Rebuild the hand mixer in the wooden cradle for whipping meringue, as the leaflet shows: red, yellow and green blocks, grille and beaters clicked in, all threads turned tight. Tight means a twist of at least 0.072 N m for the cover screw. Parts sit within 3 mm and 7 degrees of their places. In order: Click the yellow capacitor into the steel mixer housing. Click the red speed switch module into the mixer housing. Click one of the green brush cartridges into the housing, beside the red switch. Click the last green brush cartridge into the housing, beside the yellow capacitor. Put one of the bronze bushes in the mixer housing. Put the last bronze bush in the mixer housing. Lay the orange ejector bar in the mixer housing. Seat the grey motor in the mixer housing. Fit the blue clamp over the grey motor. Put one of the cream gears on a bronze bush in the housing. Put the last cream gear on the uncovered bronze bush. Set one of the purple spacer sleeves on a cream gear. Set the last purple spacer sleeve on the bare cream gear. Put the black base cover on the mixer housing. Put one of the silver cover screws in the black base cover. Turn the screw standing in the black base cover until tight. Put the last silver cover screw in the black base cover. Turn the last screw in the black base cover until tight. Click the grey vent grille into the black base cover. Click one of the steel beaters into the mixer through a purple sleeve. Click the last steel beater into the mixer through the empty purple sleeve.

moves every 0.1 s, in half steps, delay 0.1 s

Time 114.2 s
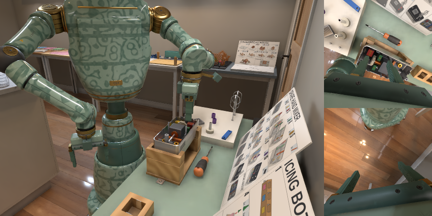C522 R431629421500600500596500528110e375527424 L530577420501600500485500401051e551536488

L553520533500462500500e523508543
L552522531500462500500e522506541
L550524532500462500500e520504540
L549526531500462500500e519504538
L549526531500462500500e516504538
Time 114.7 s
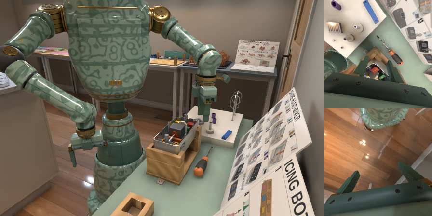C522 R431629421500600500596500528110e375527424 L543583429501600500520500402051e557538500

L549526531500464500500
L549526531500464500500
L549528531500462500500
L549526531500462500500
L549526528500462500500
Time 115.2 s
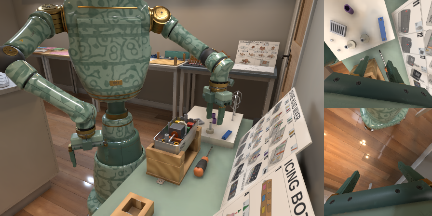C522 R431629421500600500596500528110e375527424 L558591438501600500556500417051e561538509

L548528529500462500500
L546530527500464500500
L542532526500468500500
L535536523500476500500
L527540519500484500500
